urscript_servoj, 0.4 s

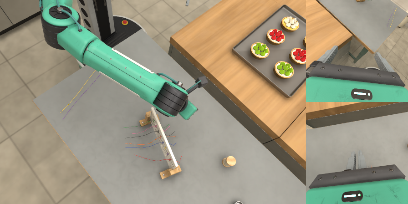R joints 103 32 -109 47 -47 80 -78, 792 -288 119, 5 48 -88, 100 -5 3, 8. L joints 59 36 -48 139 -117 80 31, 451 27 135, 39 -65 -65, -84 -54 4, 110. Torso joints 524. Camera 883 -610 828, -22 32 -92, 71 70 7
servoj([1.7956, 0.5644, -1.8979, 0.8146, -0.8143, 1.3999, -1.3544]) # right
rq_move(236) # right
servoj([1.0212, 0.6283, -0.8377, 2.4202, -2.0426, 1.3972, 0.5455]) # left
rq_move(0) # left
set_torso([0.524])

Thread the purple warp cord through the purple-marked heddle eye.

servoj([1.8927, 0.8085, -1.9074, 1.2258, -0.8124, 1.3469, -1.2595]) # right
rq_move(234) # right
servoj([1.0229, 0.6278, -0.8370, 2.4193, -2.0410, 1.3984, 0.5459]) # left
